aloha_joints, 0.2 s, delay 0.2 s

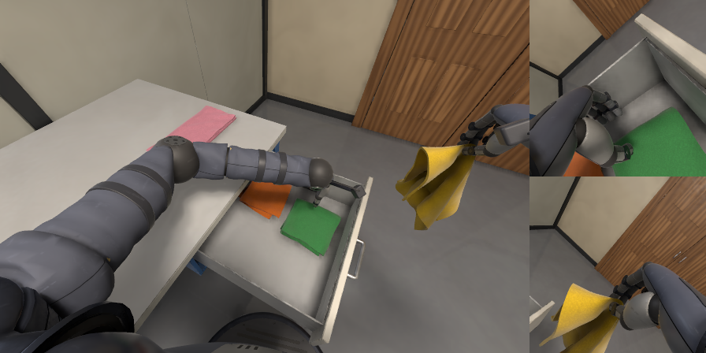R joints 100 80 -83 133 55 -69 60, 501 -301 1003, 34 -1 -94, 94 -2 34, 0, tips 16 45 122, 21 60 126, 4 60 125, -13 53 121, -28 55 109. L joints 73 8 -98 82 42 -64 71, 554 -76 699, -7 2 -100, -96 28 7, 46, tips 15 -17 124, 21 -77 125, 4 -78 125, -13 -78 122, -28 -80 109. Torso joints 572. Base. Head 12 50. Camera 126 16 1280, 63 13 -77, 21 -98 0
[1.270, 0.147, -1.710, 1.435, 0.740, -1.112, 1.244, 0.48, 0.015, -0.017, 0.124, 0.021, -0.077, 0.125, 0.004, -0.078, 0.125, -0.013, -0.078, 0.122, -0.028, -0.080, 0.109, 1.743, 1.403, -1.448, 2.328, 0.963, -1.202, 1.051, 0.00, 0.016, 0.045, 0.122, 0.021, 0.060, 0.126, 0.004, 0.060, 0.125, -0.013, 0.053, 0.121, -0.028, 0.055, 0.109, 0.572, 0.000, 0.000, 0.000, 0.210, 0.871]

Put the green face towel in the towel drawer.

[1.271, 0.165, -1.735, 1.510, 0.690, -1.132, 1.316, 0.50, 0.015, -0.015, 0.124, 0.021, -0.079, 0.125, 0.004, -0.079, 0.125, -0.013, -0.080, 0.122, -0.027, -0.081, 0.109, 1.744, 1.402, -1.447, 2.328, 0.962, -1.202, 1.052, 0.00, 0.019, 0.069, 0.109, 0.020, 0.041, 0.119, 0.005, 0.051, 0.121, -0.013, 0.053, 0.121, -0.028, 0.055, 0.109, 0.572, 0.000, 0.000, 0.000, 0.210, 0.871]
